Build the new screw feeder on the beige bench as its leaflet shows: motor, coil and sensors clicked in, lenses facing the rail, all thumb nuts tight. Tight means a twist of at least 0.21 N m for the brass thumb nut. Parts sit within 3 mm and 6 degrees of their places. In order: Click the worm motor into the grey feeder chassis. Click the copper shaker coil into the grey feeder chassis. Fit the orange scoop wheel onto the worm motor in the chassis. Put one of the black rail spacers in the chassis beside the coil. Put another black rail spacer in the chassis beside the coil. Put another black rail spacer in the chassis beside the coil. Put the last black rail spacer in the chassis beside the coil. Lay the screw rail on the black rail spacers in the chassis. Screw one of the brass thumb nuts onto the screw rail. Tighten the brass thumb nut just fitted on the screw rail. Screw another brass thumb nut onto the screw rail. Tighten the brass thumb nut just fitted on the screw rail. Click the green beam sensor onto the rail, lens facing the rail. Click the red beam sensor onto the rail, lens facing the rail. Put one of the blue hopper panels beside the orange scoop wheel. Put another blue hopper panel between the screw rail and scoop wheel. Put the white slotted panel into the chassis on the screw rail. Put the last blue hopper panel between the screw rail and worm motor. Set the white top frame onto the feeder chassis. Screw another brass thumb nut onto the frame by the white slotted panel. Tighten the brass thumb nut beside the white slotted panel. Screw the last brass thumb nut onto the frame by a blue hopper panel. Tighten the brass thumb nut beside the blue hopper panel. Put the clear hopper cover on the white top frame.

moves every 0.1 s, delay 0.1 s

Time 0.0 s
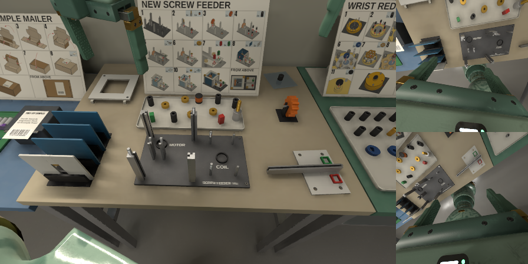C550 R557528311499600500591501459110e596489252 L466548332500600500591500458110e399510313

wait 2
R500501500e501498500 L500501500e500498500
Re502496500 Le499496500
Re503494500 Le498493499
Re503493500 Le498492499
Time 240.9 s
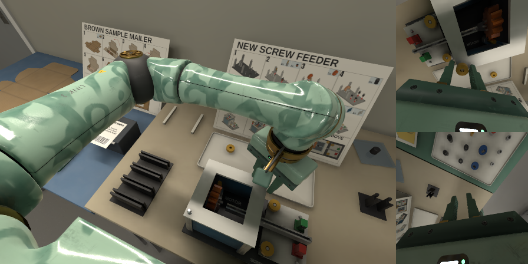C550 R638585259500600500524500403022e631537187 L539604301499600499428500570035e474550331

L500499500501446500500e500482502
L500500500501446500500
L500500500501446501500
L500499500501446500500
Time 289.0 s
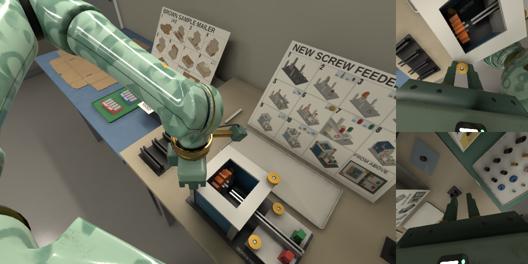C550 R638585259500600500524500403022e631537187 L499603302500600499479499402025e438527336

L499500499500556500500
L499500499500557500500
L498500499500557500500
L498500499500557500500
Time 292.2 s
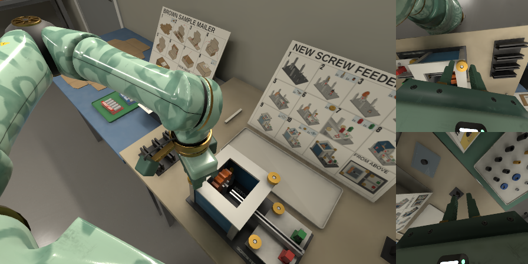C550 R640587263500600500511500401027e632535192 L498597303501600499458501591035e434539337

R515519532500538500500 L474461517
R515519532501542499500 L460469525499500501500
R514518530501543499504 L450481530
R514517529501544499500 L446491533
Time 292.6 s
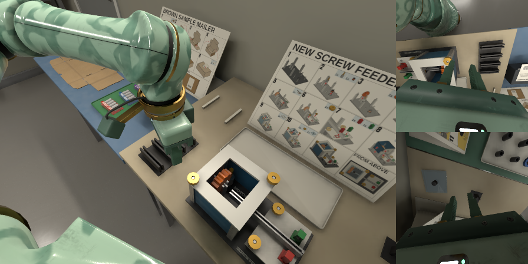C550 R646594274499600499463499407031e634533202 L487585311500600499458501591035e420532333

R514517528501544499503 L445498534
R514519527501544499500 L444501534
R513522527501544499500e497506532 L444502533
R513525527501544499500 L447502531
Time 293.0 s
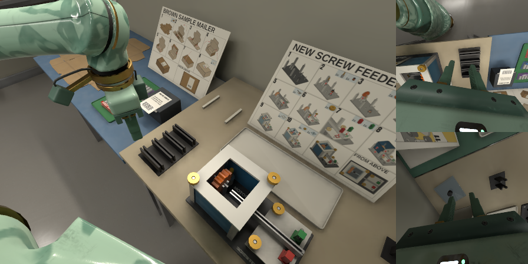C550 R653603287499600500411499454034e634536219 L462584327501600499458501591035e391537315

R513530526501541499500 L454502528
R512537523501536499500 L465502521
R509538518500527499500 L477501513
R505532510 L489500506
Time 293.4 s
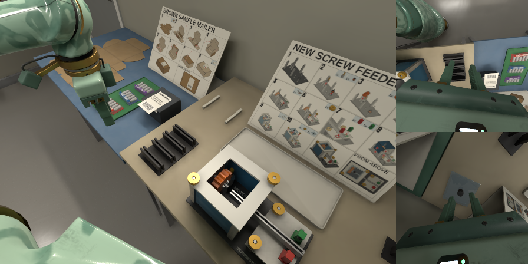C550 R658617297499600499400499503034e631543233 L448585336500600499458501591035e383538306

R502522504501504499500
hold
R500502499
hold
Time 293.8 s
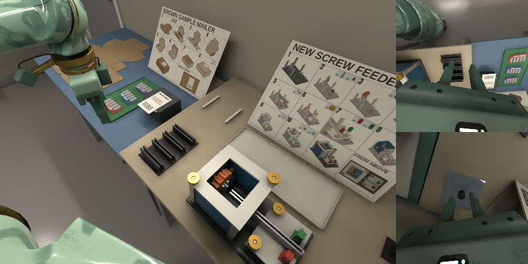C550 R658623298500600500400500507034e630547235 L447585337500600499458501591035e383538306

hold
R501502501
R502506503
R501512502
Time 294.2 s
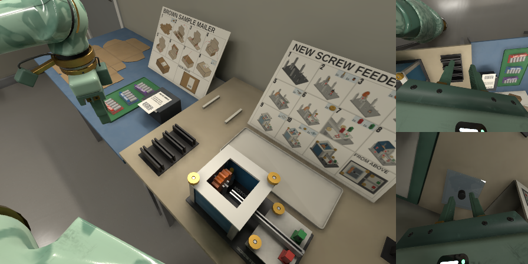C550 R658624298500600500400500507034e630547235 L447585337500600499458501591035e383538306

R500516501
R500516500
R500513499
R499508499
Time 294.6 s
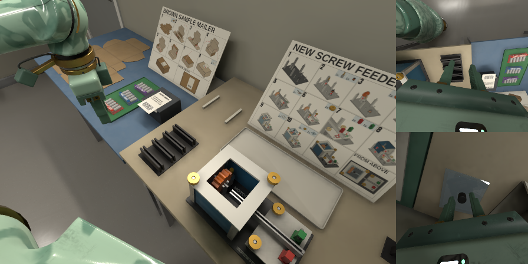C550 R659630299500600500400500507034e628550237 L447585337500600499458501591035e383538306

hold
hold
R500499500500500500466
hold
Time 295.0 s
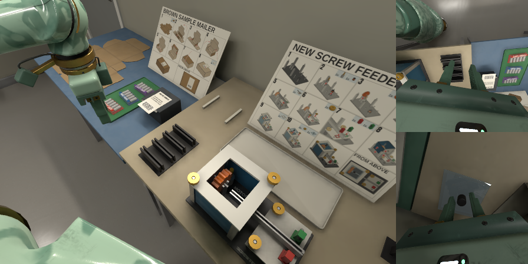C550 R659631299500600500400500507034e628551238 L447585337500600499458501591035e383538306

hold
hold
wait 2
R500488500
R500475500
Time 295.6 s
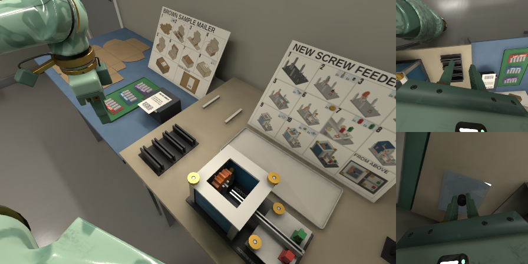C550 R659630299500600500400500507019e628551237 L447585337500600499458501591035e383538305

R500459500
R500448499
R500439499
R500436499
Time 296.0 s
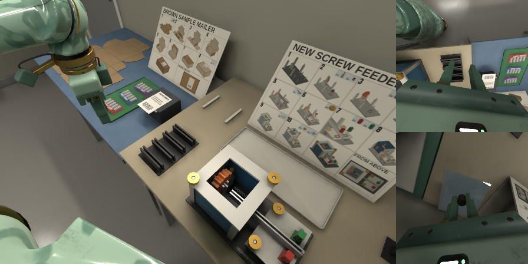C550 R659610299500600501400500507019e631540233 L447585337500600499458501591035e383538306

R498435500
R493435500
R481439501500501500500
R468447500500502500500
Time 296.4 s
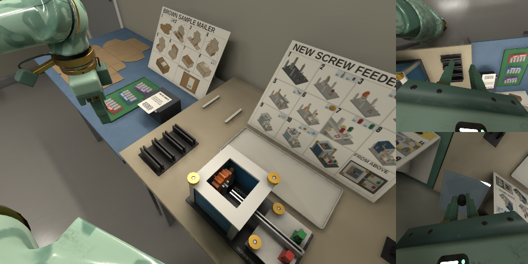C550 R655584299500600501400500507019e631528230 L447585337500600499458501591035e383538306

R454461500499503501500
R443476501499503501500
R436489501
R434498501500502501500
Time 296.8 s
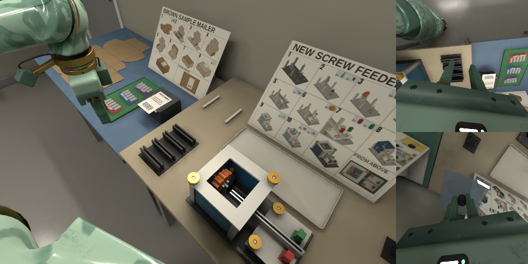C550 R637573300501600501401501510019e630523228 L447585337500600499458501591035e383538306

R434501501500503501500
R434502501500504501500
R433502501500504501500e494496516
R433503500500503501500e491496523
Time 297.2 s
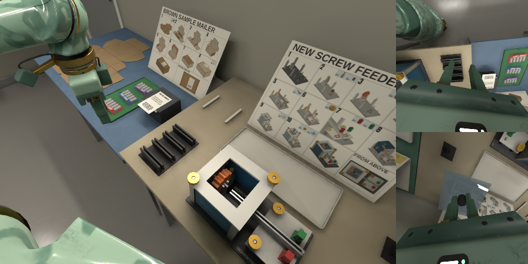C550 R607573301501600501401501516019e629523232 L447585337500600499458501591035e383538306

R433502500500503501500e489498527
R433502501500503501500e486502533
R434503501500503501500e483501535
R434503501500503501500e480501538
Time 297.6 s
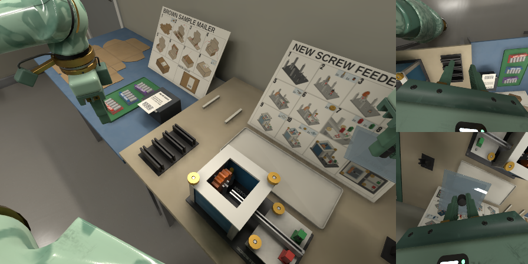C550 R580574302501600501402501520019e624522245 L447585337500600499458501591035e383538306

R433502501500503501500
R433503500500503501500
R433503501500503501500
R434505501500503501500
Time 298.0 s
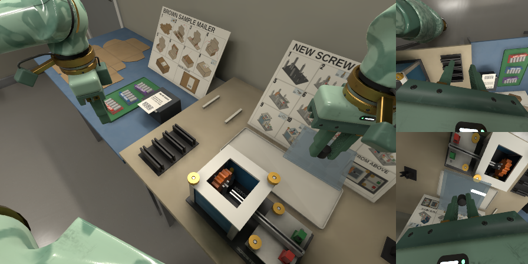C550 R553576303501600500403501524019e612523262 L447585337500600499458501591035e383538306

R435512501
R439520500500502501500
R451532500500502501500
R464541500
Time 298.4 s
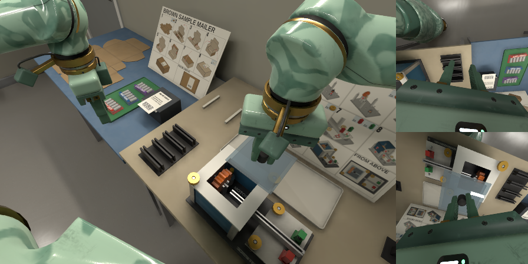C550 R529584304501600500404501528019e595528276 L447585337500600499458501591035e383538306

R480539499
R491530498
R497517499
hold
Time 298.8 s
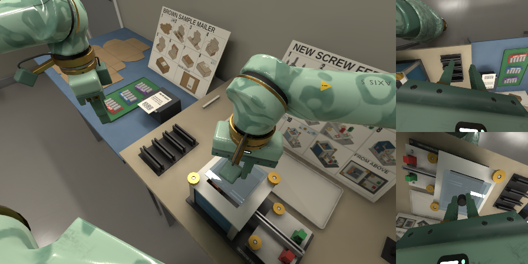C550 R524596304500600500404500528019e591535279 L447585337500600499458501591035e383538305

hold
hold
R499503498
R499507498
R499508499
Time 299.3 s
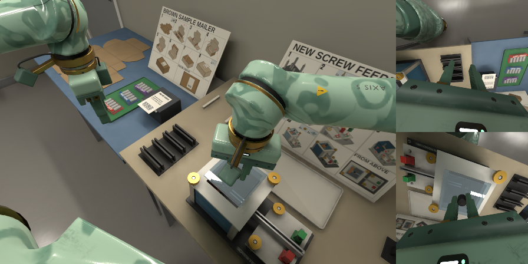C550 R523598304500600500404500528019e591537279 L447585337500600499458501591035e383538306

R499507499
R500507499
R500507499
R500505500
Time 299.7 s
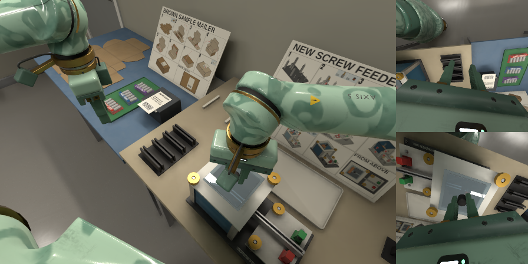C550 R523601304500600500404500528019e591539279 L447585337500600499458501591035e383538306

hold
hold
hold
R500500499501500501511
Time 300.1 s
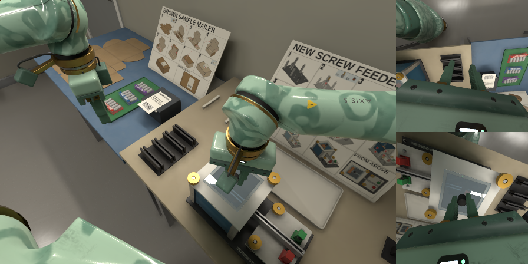C550 R523602304500600500404500528019e591540280 L447585337500600499458501591035e383538306

hold
R500500499500500500500
hold
R500500500
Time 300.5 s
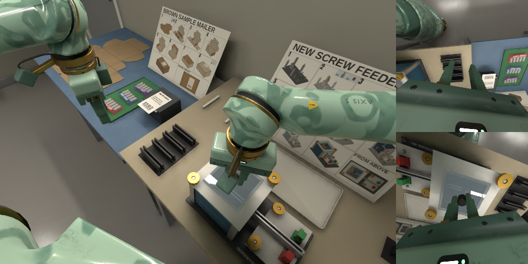C550 R523602304500600500404500528019e591540279 L447585337500600499458501591035e383538306

hold
hold
hold
R500493499
R500482499
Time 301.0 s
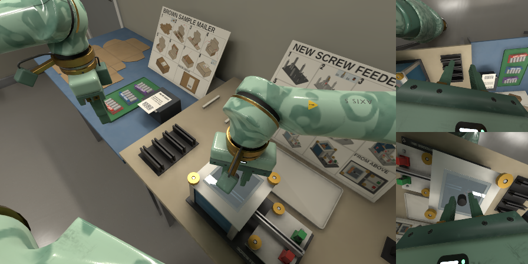C550 R523602304500600500404500528030e591540279 L447585337500600499458501591035e383538306

R504467499500500500505
R510454497
R525453491500500500508
R543463485
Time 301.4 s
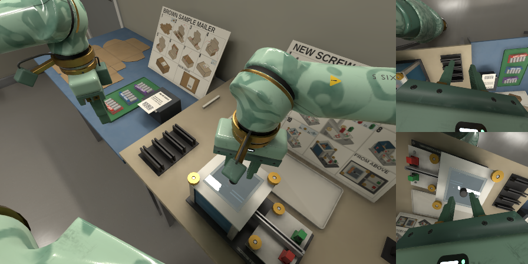C550 R526587303499600501404499528043e596529276 L447585337500600499458501591035e383538305

R557475480500500500509
R563484477
R564488477499500499508
R564489477
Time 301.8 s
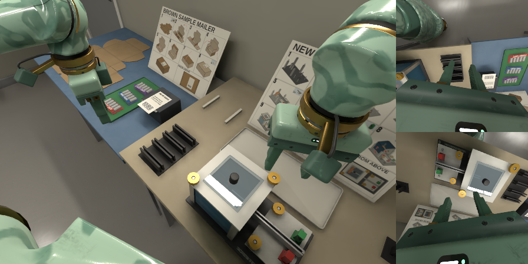C550 R549577294499600501404499528060e616524257 L447585337500600499458501591035e383538305

R562489478
R560489478
R552491480
R540493485
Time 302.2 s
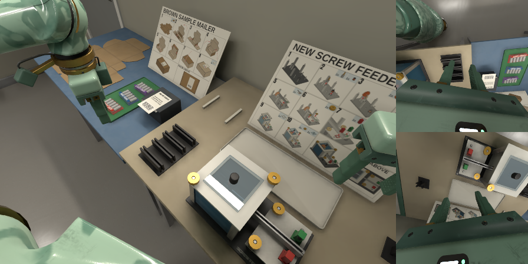C550 R571573286499600501404499528060e626523239 L447585337500600499458501591035e383538305

R525496491
R512498496
hold
hold
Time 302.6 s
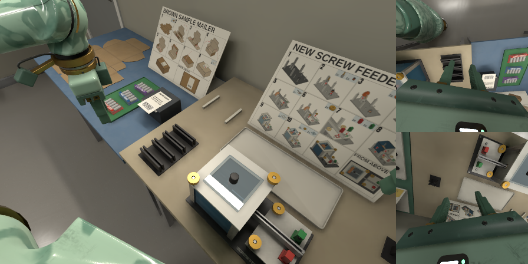C550 R583571281500600501404499528060e630523227 L447585337500600499458501591035e383538306

hold
hold
hold
hold
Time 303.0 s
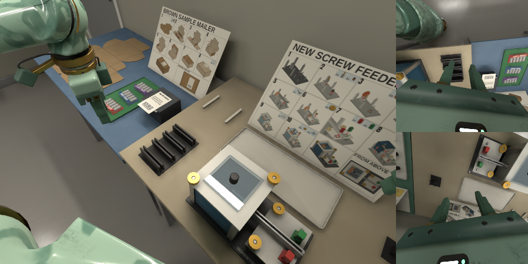C550 R583571281500600500404500528060e630523227 L447585337500600499458501591035e383538306

hold
hold
hold
hold
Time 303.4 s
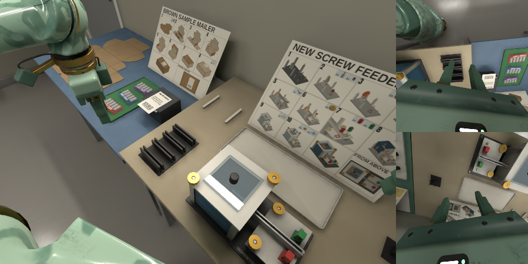C550 R583571281500600500404500528060e630523227 L447585337500600499458501591035e383538306

done
